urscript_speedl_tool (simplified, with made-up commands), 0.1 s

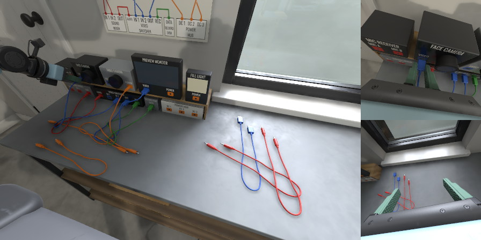R 431 166 154, 10 71 70, 99 1 -15, 110. L -440 316 546, 21 71 68, 96 -1 -29, 19. Base. Head 17 46. Camera 430, 0 72 70, 100 0 0

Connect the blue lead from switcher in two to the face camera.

right: speedl(in_tool([0.000, 0.000, 0.000, 0.00, 0.00, 0.00]), a=5)
right: rq_move(0)
left: speedl(in_tool([0.017, 0.000, 0.016, 0.00, 0.00, 0.00]), a=5)
left: rq_move(255)
set_base([0.000, 0.000, 0.00])
set_head([0.00, 0.00])
